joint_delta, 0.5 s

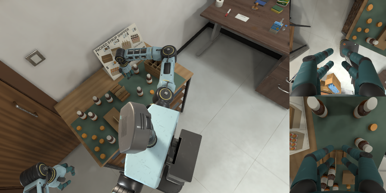R joints 107 84 -111 101 -90 86 38, 424 -449 170, 0 -1 -100, -93 36 0, 18, tips 19 -17 131, 19 17 131, -19 17 131, -19 -17 131. L joints -13 126 28 118 -54 83 -51, 386 274 329, 0 0 -100, 0 -100 0, 20, tips 19 18 131, 19 -18 131, -19 -18 131, -19 18 131. Torso joints 780. Base. Camera -62 119 1148, 27 -39 -88, -92 -36 -12

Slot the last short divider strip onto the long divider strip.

R492329442478539415649500t500500500i500500500m500500500r500500500 L501498500502500500501501t500500500i500499500m500499500r500501500 B500500500
